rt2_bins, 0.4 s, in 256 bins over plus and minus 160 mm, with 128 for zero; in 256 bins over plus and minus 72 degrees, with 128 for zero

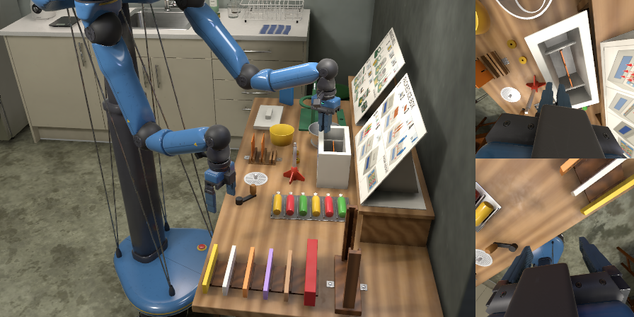R 520 -248 141, 0 0 -100, 0 -100 0, 94. L 636 251 190, 4 -4 -100, 99 -10 5, 12. Base. Camera 1268 -1237 1063, -48 70 -53, 84 55 -3

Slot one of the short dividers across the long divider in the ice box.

0 128 128 128 128 128 128 0 78 112 125 131 117 54 210 128 128 128
